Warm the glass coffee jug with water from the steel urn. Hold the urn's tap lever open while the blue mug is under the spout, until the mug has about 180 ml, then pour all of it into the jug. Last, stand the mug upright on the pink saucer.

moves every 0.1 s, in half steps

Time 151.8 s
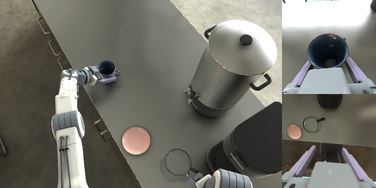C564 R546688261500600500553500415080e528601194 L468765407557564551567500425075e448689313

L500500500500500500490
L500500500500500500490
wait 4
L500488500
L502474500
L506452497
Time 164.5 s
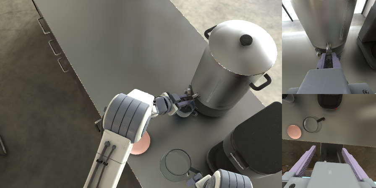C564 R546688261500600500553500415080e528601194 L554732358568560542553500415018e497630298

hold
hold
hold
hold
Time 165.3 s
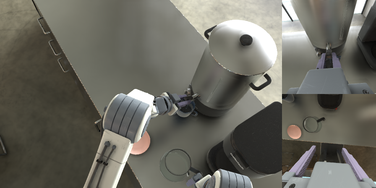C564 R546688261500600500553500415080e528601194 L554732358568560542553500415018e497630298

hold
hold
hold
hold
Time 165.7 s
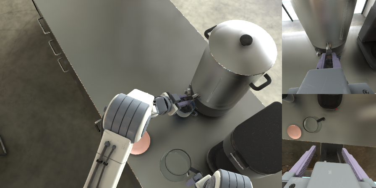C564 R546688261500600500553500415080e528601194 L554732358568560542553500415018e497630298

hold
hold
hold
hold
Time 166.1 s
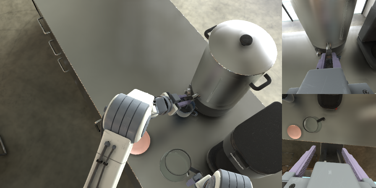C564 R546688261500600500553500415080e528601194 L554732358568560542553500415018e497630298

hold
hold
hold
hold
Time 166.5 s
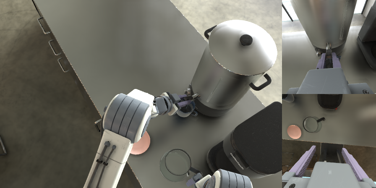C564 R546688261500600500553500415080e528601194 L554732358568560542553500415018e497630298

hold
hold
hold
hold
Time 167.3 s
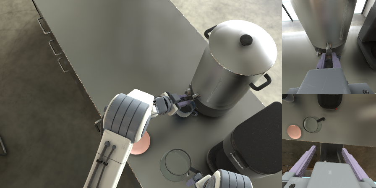C564 R546688261500600500553500415080e528601194 L554732358568560542553500415018e497630298

hold
hold
hold
hold
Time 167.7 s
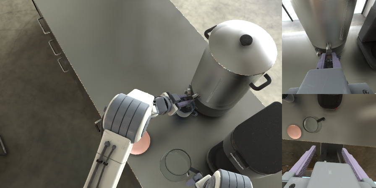C564 R546688261500600500553500415080e528601194 L554732358568560542553500415018e497630298

hold
hold
hold
hold
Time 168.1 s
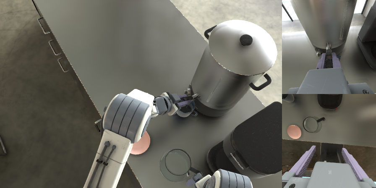C564 R546688261500600500553500415080e528601194 L554732358568560542553500415018e497630298

hold
hold
hold
hold
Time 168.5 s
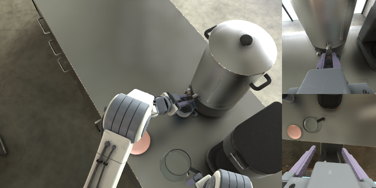C564 R546688261500600500553500415080e528601194 L554732358568560542553500415018e497630298

hold
hold
hold
hold
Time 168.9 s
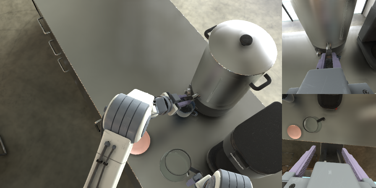C564 R546688261500600500553500415080e528601194 L554732358568560542553500415018e497630298

hold
hold
hold
hold
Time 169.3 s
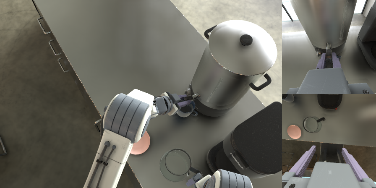C564 R546688261500600500553500415080e528601194 L554732358568560542553500415018e497630298

hold
hold
hold
hold
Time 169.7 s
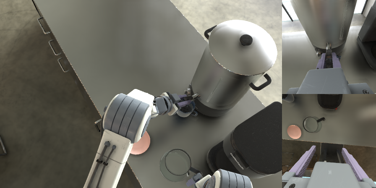C564 R546688261500600500553500415080e528601194 L554732358568560542553500415018e497630298

hold
hold
hold
hold
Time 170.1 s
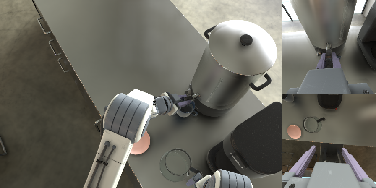C564 R546688261500600500553500415080e528601194 L554732358568560542553500415018e497630298

hold
hold
hold
hold
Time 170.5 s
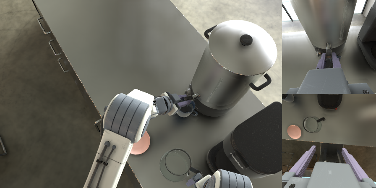C564 R546688261500600500553500415080e528601194 L554732358568560542553500415018e497630298

hold
hold
hold
hold
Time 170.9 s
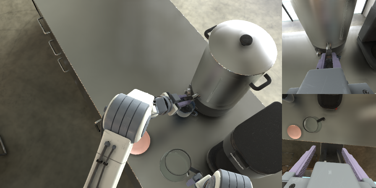C564 R546688261500600500553500415080e528601194 L554732358568560542553500415018e497630298

hold
hold
hold
L498508498
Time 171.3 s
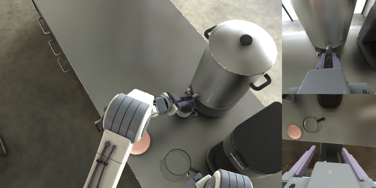C564 R546688261500600500553500415080e528601194 L554732358568560542553500415018e497630298

L504498502
L513486508
L526474515
L540466523
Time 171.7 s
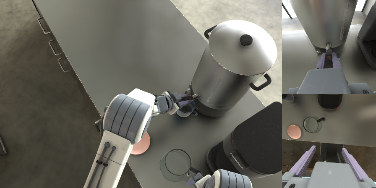C564 R546688261500600500553500415080e528601194 L555731358566563541553500415018e497628297

L545472527
L543484527
L536490522
hold
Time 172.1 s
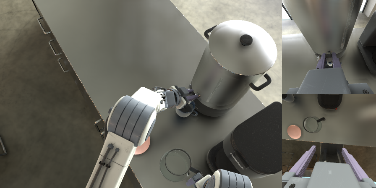C564 R546688261500600500553500415080e528601194 L561728362566563541553500415018e499629297

hold
L507498505
hold
hold
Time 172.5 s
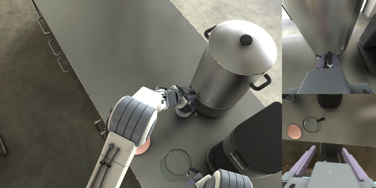C564 R546688261500600500553500415080e528601194 L561728362566563541553500415018e500629297

L513498508
L517500510
hold
hold
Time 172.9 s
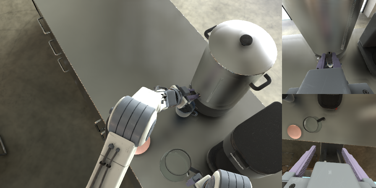C564 R546688261500600500553500415080e528601194 L561728362566563541553500415018e500629297

hold
L509498505502500498510
L504498502502500498518
L502498500
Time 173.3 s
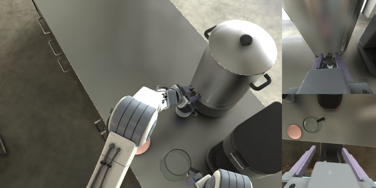C564 R546688261500600500553500415080e528601194 L563728363567562542553500415036e500629297

L491498495
L483486492
R500500500 L473478487500502500500
L456464479502504498500
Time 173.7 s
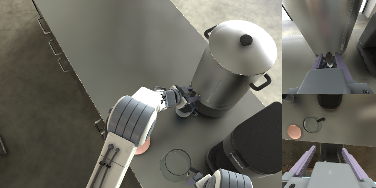C564 R546688261500600500553500415080e528601194 L560726362567562542553500415036e499627296

L448462478502512498540
R500500500 L458492495504528496540
L474534515506544497536
L475578521506554499500
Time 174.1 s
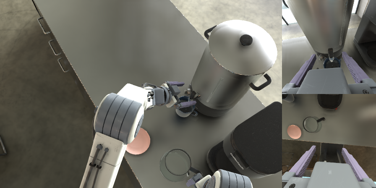C564 R546688261500600500553500415080e528601194 L553724361573559534541502409080e492627298

L464600512502558502500
L444616494497558508500
L436624483493554511500
L460614481493540511500
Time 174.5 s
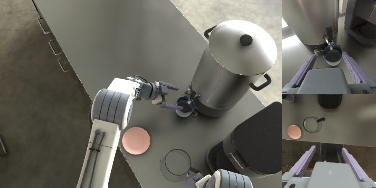C564 R546688261500600500553500415080e528601194 L546742361578562508509502400080e486646310

L492590485495524507500
L511554491
L511526495500504502500
L504506498
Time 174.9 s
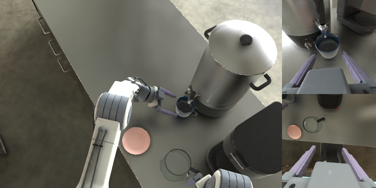C564 R546688261500600500553500415080e528601194 L545754359577564498498500400080e486657313

hold
hold
hold
hold
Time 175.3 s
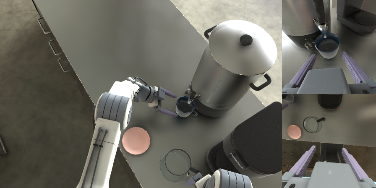C564 R546688261500600500553500415080e528601194 L545754359577564498498500400080e486657313

hold
L502498500
hold
hold
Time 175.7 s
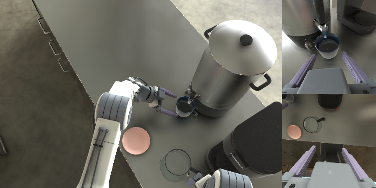C564 R546688261500600500553500415080e528601194 L545754359577564498498500400080e486657313

L512508499
L524520501
L540534499
L548542500
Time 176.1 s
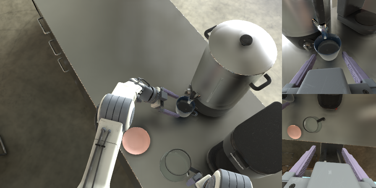C564 R546688261500600500553500415080e528601194 L549757359576564498498500400080e488660313

L550542500
L548540500
L538532498
L528524499
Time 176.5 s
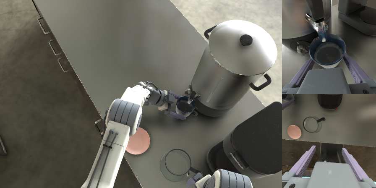C564 R546688261500600500553500415080e528601194 L557763359576564498498500400080e493668313

L516512500
hold
hold
hold
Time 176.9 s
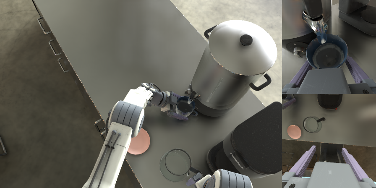C564 R546688261500600500553500415080e528601194 L559765359577564498498500400080e494670313

L500500500500500500460
L500500500500500500460
L500500500500500500460
L500500500500500500490
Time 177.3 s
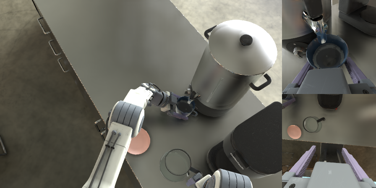C564 R546688261500600500553500415080e528601194 L559765359577564498498500400074e495670313

L500500500500500500490
L500500500500500500490
hold
hold
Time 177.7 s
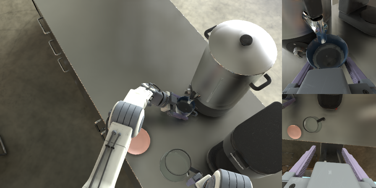C564 R546688261500600500553500415080e528601194 L559765359577564498498500400074e494670313

hold
hold
hold
L498496500
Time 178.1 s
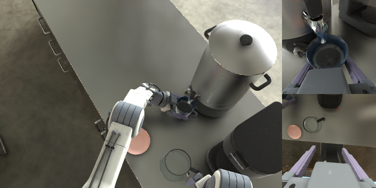C564 R546688261500600500553500415080e528601194 L559765359577564498498500400074e494670313

L494492497
L487490494
L479488492
L469490490500502500500
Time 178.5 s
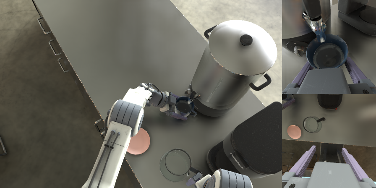C564 R546688261500600500553500415080e528601194 L557764358576565498498500400074e494668313

L463492488
L457494487500504498500
L456494483
L450496480
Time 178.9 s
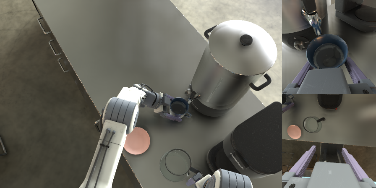C564 R546688261500600500553500415080e528601194 L550764356577564497497500400074e490665314

L448492478500504500500
L457480467502506500500
L473464457502510500500
L498442443502514500500
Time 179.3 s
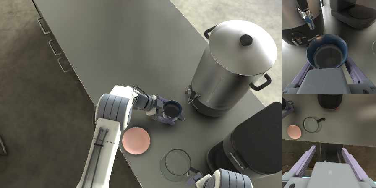C564 R546688261500600500553500415080e528601194 L543761351577564496494501400074e486659314

L519426438502516500500
L536414432504518498500
L545406427504520498500
L545404425504520498500
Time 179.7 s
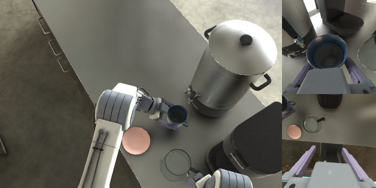C564 R546688261500600500553500415080e528601194 L547748340576564490484503401074e489645309

L543408422506520499500
L533422421515518496500
L523438422523516493500
L508460426531512490500
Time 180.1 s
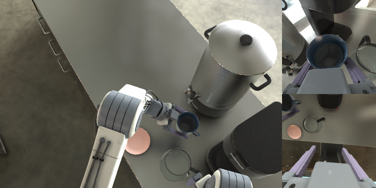C564 R546688261500600500553500415080e528601194 L554734327576564486474511404074e493630300

L498480433536510488500
L490496447533506490500
L488502462527504491500
L492502479517504496500
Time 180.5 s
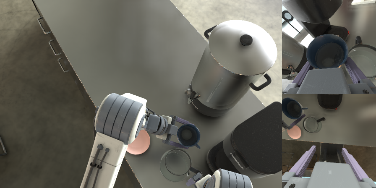C564 R546688261500600500553500415080e528601194 L553732317579561495471530409074e493624296

L495500489508502497500
hold
hold
L500498500
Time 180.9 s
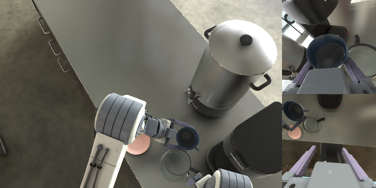C564 R546688261500600500553500415080e528601194 L552732316580560497471534411074e493624296

hold
hold
hold
hold
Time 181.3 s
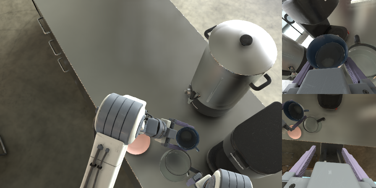C564 R546688261500600500553500415080e528601194 L553732316580560497471534411074e493624296

hold
hold
hold
hold
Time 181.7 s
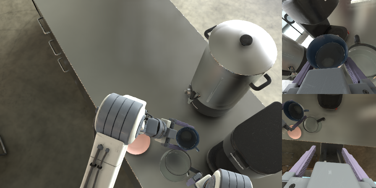C564 R546688261500600500553500415080e528601194 L553732316580560497471534411074e493624296

hold
L499494494510502497500
L499490488521506492500
L500486480536508488500
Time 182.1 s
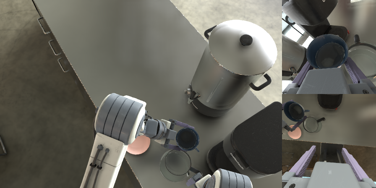C564 R546688261500600500553500415080e528601194 L553732315581559499470539413074e493624296

L502482480546512483500
L505480489551512480500
L508480497551514480500
L510482503549512479500
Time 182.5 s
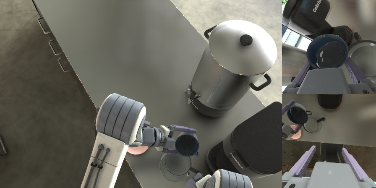C564 R546688261500600500553500415080e528601194 L553729313587549508470564429074e494625296

L510486501547512479500
L506488499543510479500
L505490494540510480500
L503490494539510480500
